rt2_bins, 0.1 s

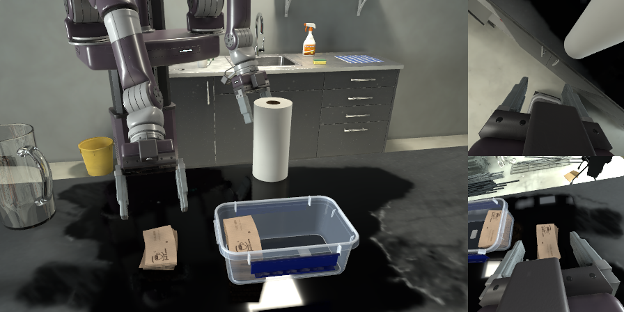R 702 -240 80, 71 -21 -67, -28 -96 0, 94. L 425 170 99, 43 6 -90, 14 -99 0, 71. Camera 1259 -400 445, -78 46 -42, 50 86 0

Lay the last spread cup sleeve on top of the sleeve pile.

0 119 130 134 128 128 128 0 128 128 128 128 128 128 62
